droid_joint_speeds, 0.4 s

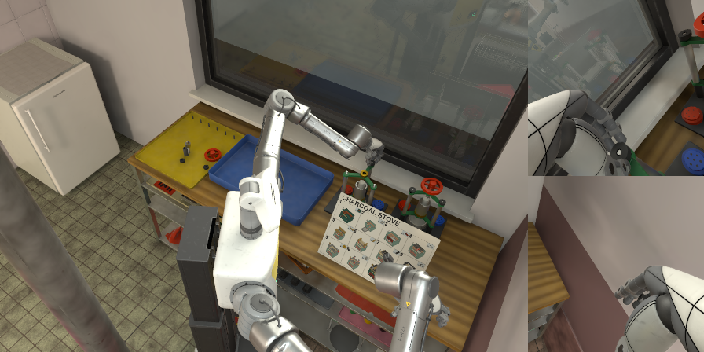R joints 82 66 -40 116 -103 101 -117, 533 -176 1255, 0 0 -100, 100 0 0, 104, tips 9 -10 133, 25 112 135, 6 113 135, -11 113 131. L joints -3 103 -17 116 52 -56 85, 517 628 1038, 0 0 -100, -74 -67 0, 18, tips 16 -34 134, 26 -69 135, 6 -68 135, -11 -46 60. Torso joints 773. Base. Camera 160 -739 2407, -6 67 -74, 100 8 -1

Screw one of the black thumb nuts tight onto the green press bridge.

[0.00, 0.00, 0.00, 0.00, 0.00, 0.00, 0.00, 0.00, 0.000, 0.000, 0.000, 0.000, 0.000, 0.000, 0.000, 0.000, 0.000, 0.000, 0.000, 0.000, -0.27, 0.25, 0.02, -0.08, 0.12, 0.66, -0.36, 0.97, 0.000, 0.000, 0.000, 0.000, 0.000, 0.000, 0.000, 0.000, 0.000, 0.000, 0.000, 0.000, 0.000, 0.000, 0.000, 0.000]
